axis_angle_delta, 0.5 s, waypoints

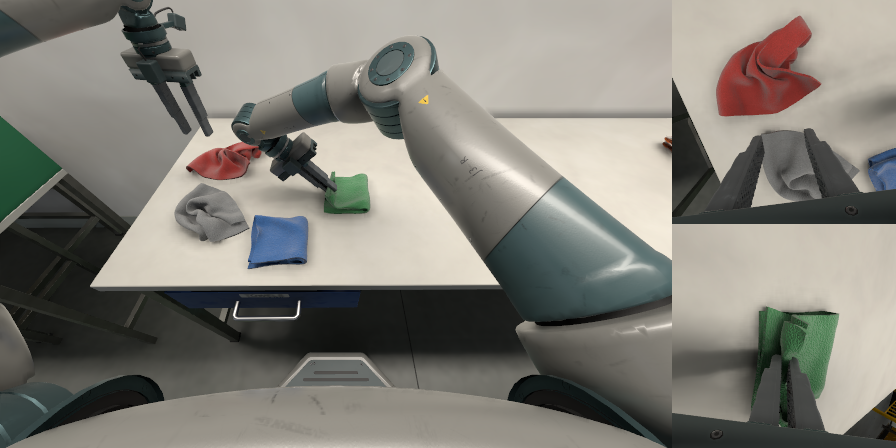R 616 17 834, 0 -67 -74, 0 -74 67, 8. L 679 362 981, 1 -1 -100, -17 -99 0, 51. Base. Head 0 52. Camera 131 3 1288, 61 0 -79, 0 -100 0

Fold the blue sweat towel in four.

right position: 0.0 0.0 0.0; rotation: -0.86 -0.48 -0.18 0.1; gripper: 2.2
left position: 0.0 0.0 0.0
